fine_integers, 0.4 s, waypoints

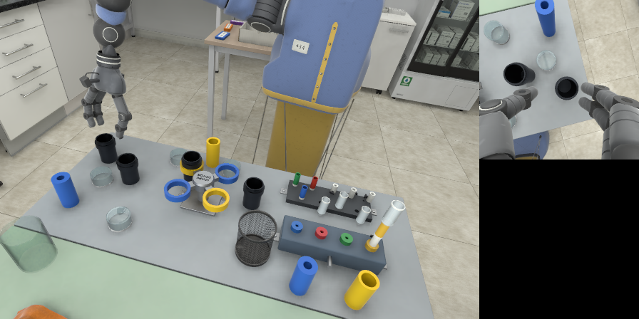R 778 -469 1027, 26 -4 -97, -15 -99 0, 78, tips 0 -51 177, 15 49 178, -15 49 178. Base. Camera 1322 143 1549, -73 -25 -64, -39 92 9
77823,-46888,102678,30889,-2286,4074,7762,0,-5092,17668,1517,4935,17821,-1517,4904,17820,0,0,0

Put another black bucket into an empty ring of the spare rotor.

77970,-48780,101678,30820,-2333,4093,7786,0,-5139,17661,1517,4971,17823,-1517,4940,17823,-58,13,-9
